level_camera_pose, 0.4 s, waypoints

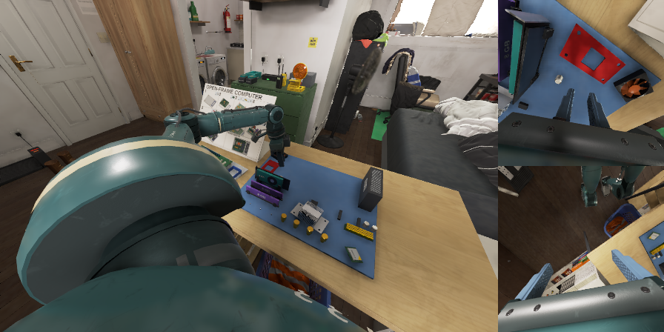R 397 202 -148, 0 100 1, -54 -1 84, 110. L 138 433 546, 27 96 -7, 24 0 97, 26. Base. Head 57 40. Camera 497, 0 64 77, 100 0 0
R599550213500600501446499584110 L534608387527596493524500597026 B500500500 E500500

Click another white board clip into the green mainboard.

R599550213500600500446500584110 L534611380526596493524500597026
